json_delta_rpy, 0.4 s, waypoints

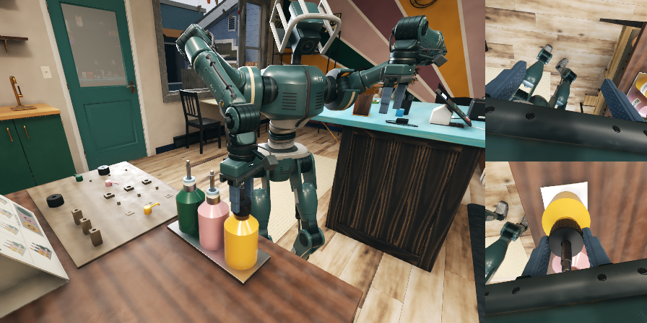R 500 -349 991, 1 0 -100, 66 -75 0, 46. L 401 142 1194, 0 0 -100, 47 -88 0, 110. Base. Camera 984 -482 1307, -89 24 -38, 26 97 2

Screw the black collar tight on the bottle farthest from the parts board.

{"right": {"position": {"x": 0.0, "y": -0.9, "z": 0.0}, "grip": 0.52}, "left": {"position": {"x": 0.0, "y": -0.2, "z": 0.0}}, "base": {"forward": 0.0, "left": 0.1, "turn_left": 0.0}}
